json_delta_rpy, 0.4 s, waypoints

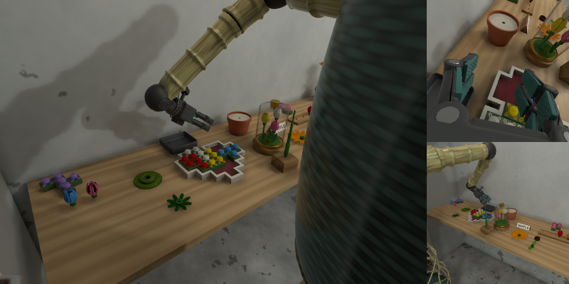R 739 -239 138, 2 -80 -59, -100 -2 0, 71. Base. Camera 64 361 555, 62 -61 -49, -69 -72 3

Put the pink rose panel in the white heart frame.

{"arm": {"position": {"x": 2.6, "y": -148.3, "z": -1.6}, "rotation": {"roll": 0.8, "pitch": -0.1, "yaw": -0.5}}}
